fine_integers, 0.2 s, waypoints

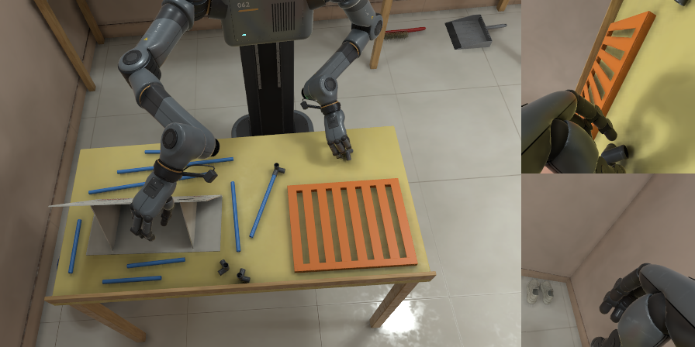R 776 -316 1131, 19 -19 -96, 71 -65 27, 29, tips 17 24 123, 26 70 125, 6 69 124, -13 40 67. L 413 209 810, 22 43 -88, -97 16 -16, 17, tips 17 -23 123, 26 -69 125, 6 -44 75, -13 -40 67. Base. Camera 1200 -51 2051, -51 -1 -86, 8 99 -6
77605,-31638,113092,26439,11558,1383,2877,1692,2438,12325,2560,6985,12471,560,6946,12428,-1311,4042,6714,41279,20921,80964,-17658,19993,2491,1697,1670,-2320,12323,2556,-6948,12510,560,-4386,7540,-1310,-4025,6713,0,0,0

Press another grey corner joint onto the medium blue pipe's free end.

77622,-31623,113092,26438,11558,1380,2880,1698,2428,12325,2552,6992,12469,560,6972,12431,-1313,4043,6725,41339,21090,80434,-17648,20006,2489,1680,1673,-2310,12323,2541,-6972,12441,560,-4366,7493,-1308,-4096,6663,-2,1,-5
